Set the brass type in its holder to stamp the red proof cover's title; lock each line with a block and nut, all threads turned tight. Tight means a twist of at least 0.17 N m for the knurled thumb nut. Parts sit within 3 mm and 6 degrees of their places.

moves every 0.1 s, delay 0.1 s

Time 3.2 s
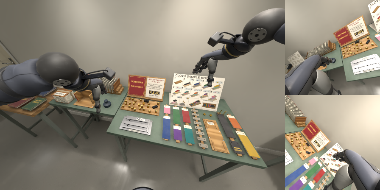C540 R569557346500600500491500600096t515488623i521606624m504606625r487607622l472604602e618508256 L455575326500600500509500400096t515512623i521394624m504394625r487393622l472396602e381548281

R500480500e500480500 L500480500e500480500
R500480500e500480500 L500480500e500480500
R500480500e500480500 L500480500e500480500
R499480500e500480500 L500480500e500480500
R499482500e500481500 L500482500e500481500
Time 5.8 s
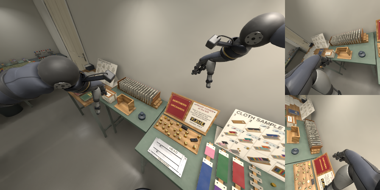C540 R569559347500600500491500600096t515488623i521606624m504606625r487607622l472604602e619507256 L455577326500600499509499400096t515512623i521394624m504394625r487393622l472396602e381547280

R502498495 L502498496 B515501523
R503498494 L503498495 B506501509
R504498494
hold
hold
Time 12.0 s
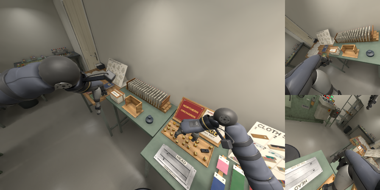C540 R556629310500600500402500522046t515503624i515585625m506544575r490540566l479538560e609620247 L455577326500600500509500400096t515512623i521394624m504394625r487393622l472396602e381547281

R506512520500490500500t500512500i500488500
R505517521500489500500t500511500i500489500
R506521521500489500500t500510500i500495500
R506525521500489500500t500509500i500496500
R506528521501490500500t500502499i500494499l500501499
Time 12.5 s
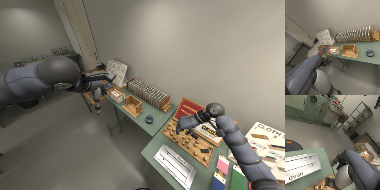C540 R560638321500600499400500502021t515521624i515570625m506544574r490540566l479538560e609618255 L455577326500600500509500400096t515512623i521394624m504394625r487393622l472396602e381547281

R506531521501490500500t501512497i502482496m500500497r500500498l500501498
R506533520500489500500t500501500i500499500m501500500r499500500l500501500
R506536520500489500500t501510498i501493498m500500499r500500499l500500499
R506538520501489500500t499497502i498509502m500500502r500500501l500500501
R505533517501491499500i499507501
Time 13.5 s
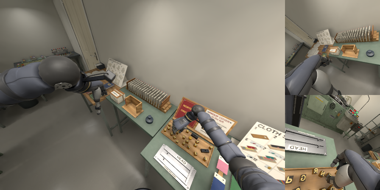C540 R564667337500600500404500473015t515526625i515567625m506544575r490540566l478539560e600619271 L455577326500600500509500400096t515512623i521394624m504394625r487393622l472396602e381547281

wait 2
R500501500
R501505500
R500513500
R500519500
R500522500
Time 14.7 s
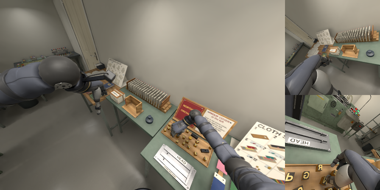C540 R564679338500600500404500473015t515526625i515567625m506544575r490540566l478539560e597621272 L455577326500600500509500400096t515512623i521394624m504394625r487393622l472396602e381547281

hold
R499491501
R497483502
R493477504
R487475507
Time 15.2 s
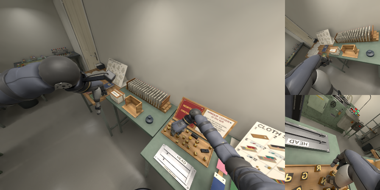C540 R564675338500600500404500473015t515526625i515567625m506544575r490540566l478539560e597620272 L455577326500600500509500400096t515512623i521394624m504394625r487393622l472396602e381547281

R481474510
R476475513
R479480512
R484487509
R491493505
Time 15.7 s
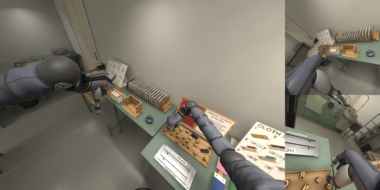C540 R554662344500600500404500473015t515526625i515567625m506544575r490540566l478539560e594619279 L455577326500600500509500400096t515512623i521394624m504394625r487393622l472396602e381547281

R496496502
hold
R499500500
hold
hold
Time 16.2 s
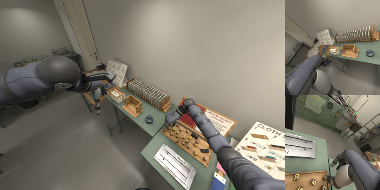C540 R551660345500600500404500473015t515526625i515567625m506544575r490540566l478539560e592618281 L455577326500600500509500400096t515512623i521394624m504394625r487393622l472396602e381547281

R502500500
R506500499500499500500
R513501497
R520505495500499500500
R529517493500498500500
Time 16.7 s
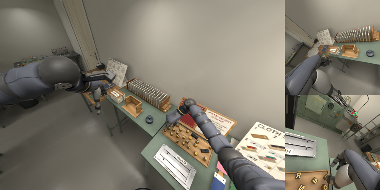C540 R554660345500600500404500472015t515526625i515567625m506544575r490540566l478539560e594618280 L455577326500600500509500400096t515512623i521394624m504394625r487393622l472396602e381547281

R535528492
R532535492500498500500
R524535494
R514527497
R506515499
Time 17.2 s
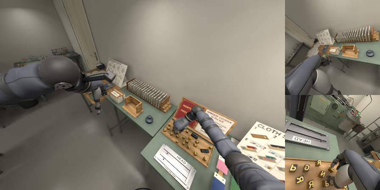C540 R569675341500600500405500469015t515526625i515567625m506544575r490540566l478539560e598618276 L455577326500600500509500400096t515512623i521394624m504394625r487393622l472396602e381547281

R502506499
R500501499
hold
hold
R499503500500499500500
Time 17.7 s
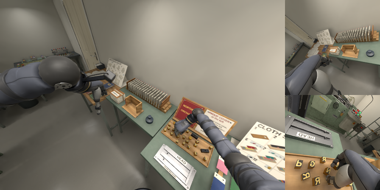C540 R571679341500600500405500469015t515526625i515567625m506544575r490540566l478539560e598618276 L455577326500600500509500400096t515512623i521394624m504394625r487393622l472396602e381547281

R497507499500498500500
R497510499500498500500
R499510500
R500507500
R500504500t500507499i500497500
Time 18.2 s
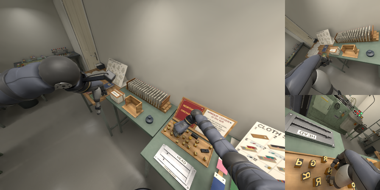C540 R571683340500600500406500467015t515526625i515567625m506544575r490540566l478539560e596619277 L455577326500600500509500400096t515512623i521394624m504394625r487393622l472396602e381547281

hold
Rt500506500i500497501
Rt500503500i500496500
Rt500498500i500495500
Rt500504499i500496499m500500499
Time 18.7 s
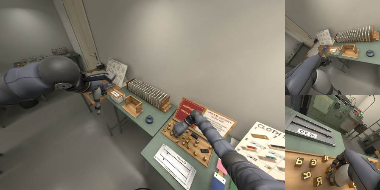C540 R570684340500600500406500467008t515531625i515564626m506543574r490540566l478539560e596619277 L455577326500600500509500400096t515512623i521394624m504394625r487393622l472396602e381547281

Rt501510497i501492497m500500497r500500497l501500498
Rt502515495i502489496
R500499500m500500497r500500497l501500497
R500494500t501513496m500500497r500500497
R500488499t501512497i502488497m500500497r500500497l501500498
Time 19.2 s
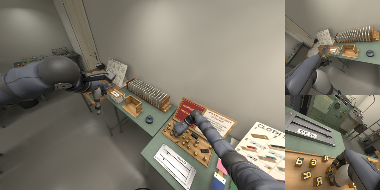C540 R570684340500600500406500467006t515533624i516563625m507544571r490540563l479539557e596619277 L455577326500600500509500400096t515512623i521394624m504394625r487393622l472396602e381547281

R500483497m500500497r500500497l500500498
R500481494500499500500
R500484483500495501500i501488496m500500497r500501497l500500498
R500490470500492501500e512504477
R500495457499489500500m500500497r500501498l500501498
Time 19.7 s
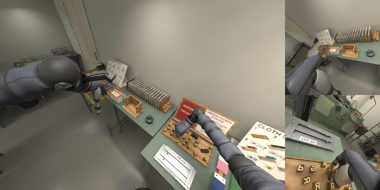C540 R571676335500600500407500462006t515533624i515563625m507544566r490541559l479540554e600618272 L455577326500600500509500400096t515512623i521394624m504394625r487393622l472396602e381547281

R500499447500487499500
R500500443501486499500m500501498r500501498l500501498
R499500442501485498500
R499500442502485496500
R499501444503486495500m500500499r499502499l500501499
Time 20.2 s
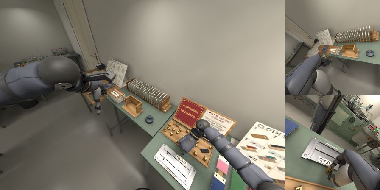C540 R570675306503600503420504440006t515533624i515563625m507545563r490542556l478541551e610618252 L455577326500600500509500400096t515512623i521394624m504394625r487393622l472396602e381547281

R499502453504488495500
R499503463504490496500e510490475
R499509478502494498500
R500513491
R500509498
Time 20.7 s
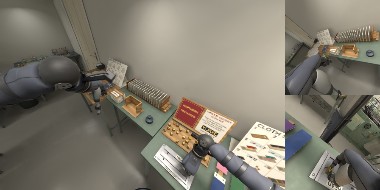C540 R570678286509599510433514427006t515533624i515563625m507545563r490543555l478542550e618612236 L455577326500600500509500400096t515512623i521394624m504394625r487393622l472396602e381547281

R500503500500500500500
hold
hold
R500500500
R499502501
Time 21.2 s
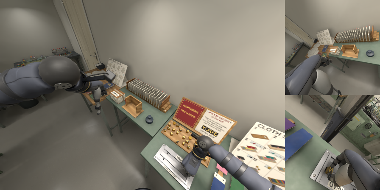C540 R570679286509599510433514427006t515533624i515563625m507545563r490543555l478542550e617612236 L455577326500600500509500400096t515512623i521394624m504394625r487393622l472396602e381547281

R499503501
R498504500
R498504499
R500504499497500502500
R503504501493500506500
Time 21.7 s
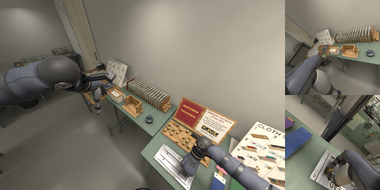C540 R569681286509599510433513427006t515533624i515562625m507545563r490543555l478542550e617613236 L455577326500600500509500400096t515512623i521394624m504394625r487393622l472396602e381547281

R504504501493500507500
R504504500495500505500
R503502500497500502500
hold
R501501499500500500500
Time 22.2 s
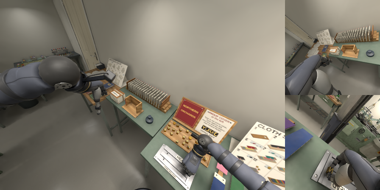C540 R571683286500600500432500427006t515533624i515563625m507545563r490543555l478542550e616614238 L455577326500600500509500400096t515512623i521394624m504394625r487393622l472396602e381547281

hold
Rt501511497i502490497
Rt500504499i500496499
Rt500499500i500501500
Rt500498500i500502500
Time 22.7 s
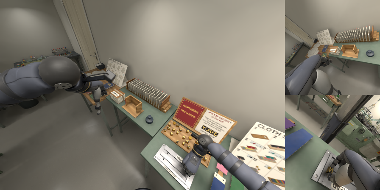C540 R571683286500600500432500427007t515532624i515563625m507545563r490543555l478542550e616614238 L455577326500600500509500400096t515512623i521394624m504394625r487393622l472396602e381547281

Rt500497500i500503500
Rt500496500i500504500
hold
Ri500503500
Rt501497500i500503500
hold
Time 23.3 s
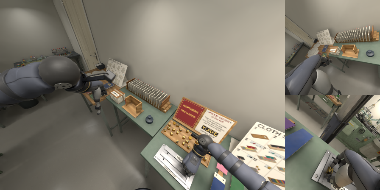C540 R571683286500600500432500427013t515528624i515567625m507545563r490543555l478542550e616614238 L455577326500600500509500400096t515512623i521394624m504394625r487393622l472396602e381547281

R500500500
Rt500497501i499502501m500499505r500498505l501498504
R500499500t500503500i500499500m499499511r500497510l501497509
R500495500t501508499i501494499m500499508r500498507l501498506
R500490500t499500500i500499500m500498504r500498504l501498503
R500490501t499497500m500500502r500500502l500500502
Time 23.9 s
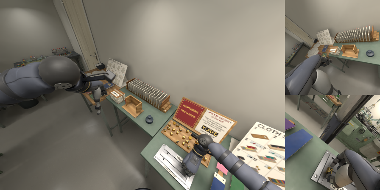C540 R571681286500600500432500427009t516531624i516565625m506543572r490541564l479539558e616614238 L455577326500600500509500400096t515512623i521394624m504394625r487393622l472396602e381547281

R500493504500502500500r500500502
R498494515500508500500t500498500
R496493527500514500500m500501501
R494495541500521500500
R494498552500527500500
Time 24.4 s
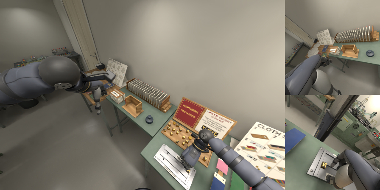C540 R570677294500600500421500438015t515526624i515568625m506543574r490540566l478539560e615615241 L455577326500600500509500400096t515512623i521394624m504394625r487393622l472396602e381547281

R493499556500529500500
R492500557500530500500e477515524
R492500557501530500500e477514524
R492500557501530500500e478510525
R493499557501530500500e479508526
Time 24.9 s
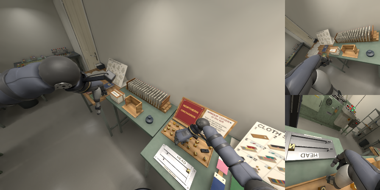C540 R566677325500600499401500489015t515526624i515568625m506544574r490540566l478539560e604622254 L455577326500600500509500400096t515512623i521394624m504394625r487393622l472396602e381547281

R493499557501529499500e478506526
R493500557501529499500
R493500556501530500500
R493501549501526500500
R495502539501521499500
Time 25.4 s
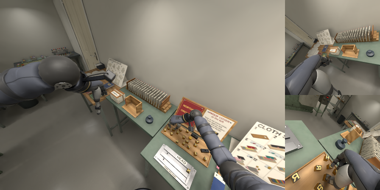C540 R562677356499600499410500544015t515526624i515568625m506544574r490540566l478539560e592625270 L455577326500600500509500400096t515512623i521394624m504394625r487393622l472396602e381547281

R497504524501513499500
R499506511501506499500
R500505503
hold
hold
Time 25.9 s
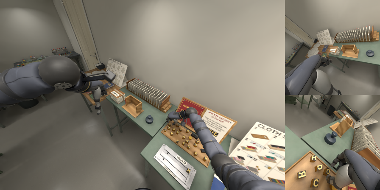C540 R561679365500600500419500558015t515526624i515568625m506544574r490540566l478539560e586624276 L455577326500600500509500400096t515512623i521394624m504394625r487393622l472396602e381547281

hold
R500504500500501500500
R500508501
R499510501
R500510500
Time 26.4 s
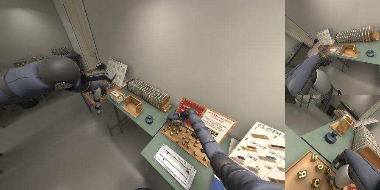C540 R561681366500600500419500559015t515526624i515568625m506544574r490540566l478539560e586625276 L455577326500600500509500400096t515512623i521394624m504394625r487393622l472396602e381547281

R500508500
R500504500t500504500i500496500
Ri500495500
Rt500504500i500495500
Rt500504500i500495500
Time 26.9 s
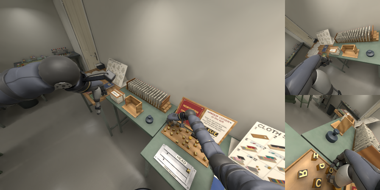C540 R560684366500600500419500559010t515529624i515564625m506544574r490540566l478539560e585625277 L455577326500600500509500400096t515512623i521394624m504394625r487393622l472396602e381547281

hold
Rt500502499i500497499
Rt500506498i501493497m500500498r500500499l501500498
Rt501511497i502488496m500500497r500500497
Rt501513496m500500497l501501497
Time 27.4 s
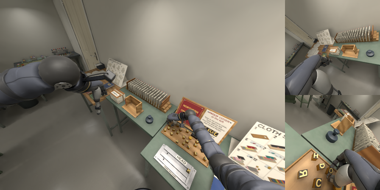C540 R560684366500600500419500559007t515530624i515561625m506544573r490540565l479539559e585625277 L455577326500600500509500400096t515512623i521394624m504394625r487393622l472396602e381547281

R500494500m500500497r500500497
R500488499i502489497m500500497r500500497l501501497
R500483498501502500500i502488496m500500497r500500497
R501481494500504500500t501511497m500500497r500500497l500500498
R502484483500510500500m500500497r500501497l500500498
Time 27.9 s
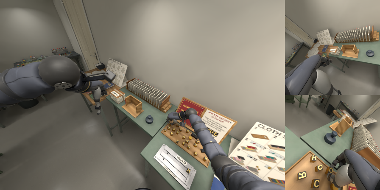C540 R560679365500600500420500560006t515532624i516562625m507544568r490540560l479540555e586625275 L455577326500600500509500400096t515512623i521394624m504394625r487393622l472396602e381547281

R502490471500518500500
R503496458500526500500m500500497r500501498l500501498e504518442
R505498449500532500500e494520432
R505499445500534501500e483518428
R504499445500535501500m500501498r500501499l500501499
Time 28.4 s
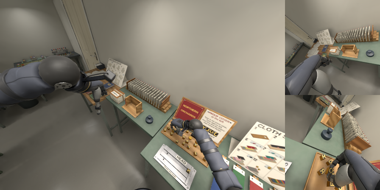C540 R562675344500600500454500589007t515531624i516561625m507544564r490541557l478541552e588632250 L455577326500600499509499400096t515512623i521394624m504394625r487393622l472396602e381547281

R504500445500535500500
R505501445499535499500e468500437
R505501446497535500500e478492445
R505501446496535501500e483488452
R506501446494535501500e486487458
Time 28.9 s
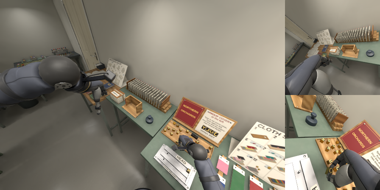C540 R565675314499600499519501598007t515531624i516561625m507545562r490542556l478542551e573635214 L455577326500600500509500400096t515512623i521394624m504394625r487393622l472396602e381547281

R505501447493534502500e491487465
R504502456493529503500e498488475
R503505466494522503500e505490484
R501511480496513503500e512493493
R501515491498506502500e515497500
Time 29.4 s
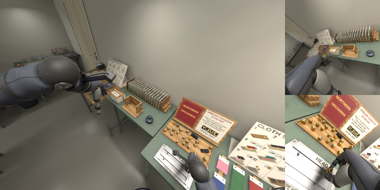C540 R568676290492599491565512575007t515531624i516561625m507545562r490542556l478542551e571627197 L455577326500600500509500400096t515512623i521394624m504394625r487393622l472396602e381547281

R501510497e510499502
R500503500499500500500e503500502
Re500500502
hold
hold
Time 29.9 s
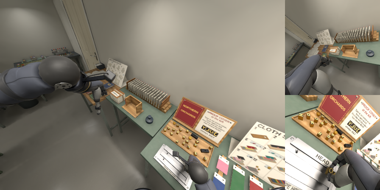C540 R568679289490599490567514573007t515531624i516561625m507545562r490542556l478542551e574626197 L455577326500600500509500400096t515512623i521394624m504394625r487393622l472396602e381547281

R501502500e505500501
R502503500e510499503
R502503501e507499503
R502504502e503500502
R500505500503500497500e504497498
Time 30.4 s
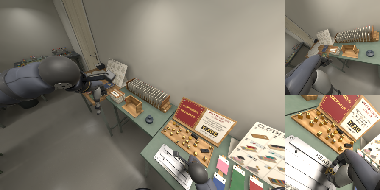C540 R568681289490599490567514573007t515531624i516561625m507545562r490542556l478542551e577626197 L455577326500600500509500400096t515512623i521394624m504394625r487393622l472396602e381547281

R499505497507500493500e501494490
R501498501498500502500t501514496i501491497r499501499e498502502
hold
hold
hold
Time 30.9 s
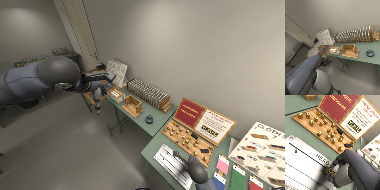C540 R568681289490599490567514573007t516531624i516561625m507545562r490543556l478542551e577626198 L455577326500600500509500400096t515512623i521394624m504394625r487393622l472396602e381547281

hold
hold
hold
R500501501
R500503500502500498500
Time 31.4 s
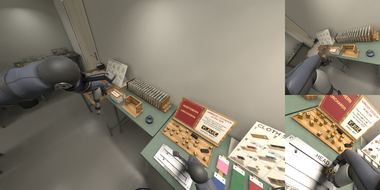C540 R568681289490599490567514573007t516531624i515561625m507545562r489543556l478542551e577626198 L455577326500600500509500400096t515512623i521394624m504394625r487393622l472396602e381547281

R499504498506500495500e498495490
R499504496508500493500e502492489
R501504496507500494500e506493492
R502503496504500496500e506495495
hold
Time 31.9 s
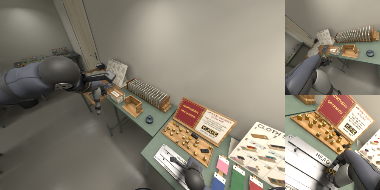C540 R568683288499600500568501573007t516531624i515561625m507545562r489543556l478542551e578624194 L455577326500600500509500400096t515512623i521394624m504394625r487393622l472396602e381547281

R500500500
hold
hold
Rt500507498i501494498
Rt500501500i500499500
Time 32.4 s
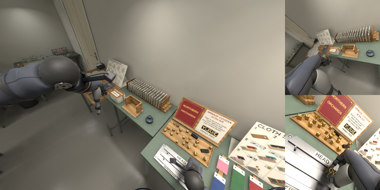C540 R568683288500600500568500573007t516531624i515561625m507545562r489543556l478542551e579623194 L455577326500600500509500400096t515512623i521394624m504394625r487393622l472396602e381547281

Rt500499500i500501500
Rt500497500i500502500
Rt500497500i500503500
hold
Ri500502500m500499503r500499502l500499501
Ri500502500m500499506r501497503l500500503
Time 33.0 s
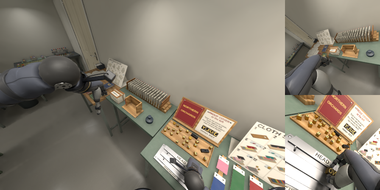C540 R568683288500600500568500573013t515527624i515565625m507545562r489543556l478542551e578623194 L455577326500600500509500400096t515512623i521394624m504394625r487393622l472396602e381547281

Rt500499500m500500507r500498506l500499504
Rm500498505r500499504l501497504
R500499500i500501500m500498504l501498505
Rm499499503r500500502
R500496500r500500502
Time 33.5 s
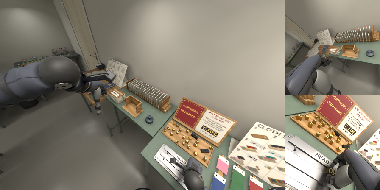C540 R568683288500600500568500573014t515526624i515567625m507542571r490540562l478539557e578623194 L455577326500600500509500400096t515512623i521394624m504394625r487393622l472396602e381547281

R500491500m500501502r500500502l500500502
R500490500500499500500r500500502
R500493502m500501502r500500502
R498494510500496500500r500500502l501500500
R496494523500490500500
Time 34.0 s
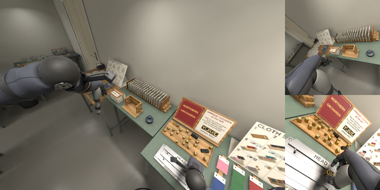C540 R568679289500600500567500574015t515526624i515568625m506543574r490540565l478539560e579623194 L455577326500600500509500400096t515512623i521394624m504394625r487393622l472396602e381547281

R494494537500484500500
R492497550500479500500e527512548
R491499557500476500500e530510557
R491499559500475500500e527506559
R490499559500475500500e523502559
